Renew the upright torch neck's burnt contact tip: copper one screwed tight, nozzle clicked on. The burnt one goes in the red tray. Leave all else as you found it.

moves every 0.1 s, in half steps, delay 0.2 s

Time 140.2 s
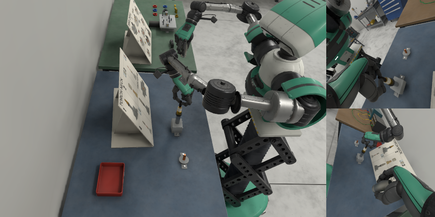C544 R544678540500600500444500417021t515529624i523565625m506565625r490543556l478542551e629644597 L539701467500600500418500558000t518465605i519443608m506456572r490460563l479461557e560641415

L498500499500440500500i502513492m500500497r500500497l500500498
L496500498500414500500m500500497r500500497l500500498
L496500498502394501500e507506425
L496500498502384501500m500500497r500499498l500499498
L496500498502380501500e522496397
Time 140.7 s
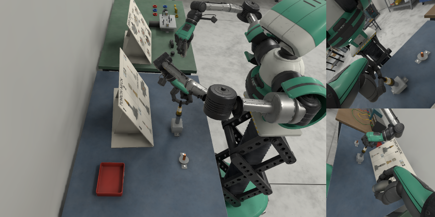C544 R544678540500600500444500417021t515529624i523565625m506565625r490543556l478542551e629644597 L539701468500600500400500508000t518465606i519444609m506456567r490460559l479460554e560642409

L497500497502380501500t502489494m500500497r500499498l500499498
Rt504516495i499490496m499493497 L498500495502382501500e542480396
L498498495503382499500
L499498493503384499500m500499499r499498499e549456421
L500498494502394501500
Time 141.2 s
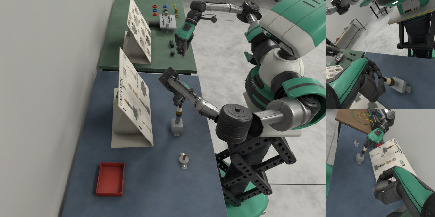C544 R544678540500600500444500417021t516529624i523565625m505564624r490543556l478542551e629644597 L538701468500600499446499416000t518465606i518443609m506456563r491459557l478459551e566640384

Rt501517495i499490497m501494498 L502498494502408501500
L502498494502418501500e532418496
L504498495502432501500
L504498495500442500500
L504498495500446500500e518424540
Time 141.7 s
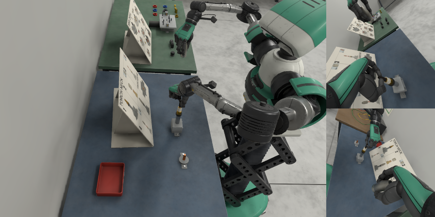C544 R544678540500600500444500417021t516529624i524565624m506564624r490543556l478542551e629644597 L537701467500600500531500405000t518465606i518443609m506455563r490457556l478459551e577625372

L506498496498446499500e508462523
L506500496498438499500e493514497
L505498498499424502500e477550488
L505498498499414502500
L505498498499402502500
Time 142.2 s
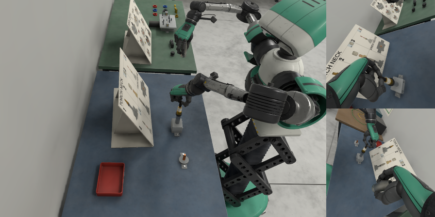C544 R544678540500600500444500417021t516529624i524565624m506564624r490543556l478542551e629644597 L537701467501600500576499435000t518464606i518443609m506455563r490457556l478459551e579613378

L505498498499390502500
L504498500499382502500t500490495i503513491e461494603
L504500500498380499500
L504498502498382499500e471508605
L504498502498382499500
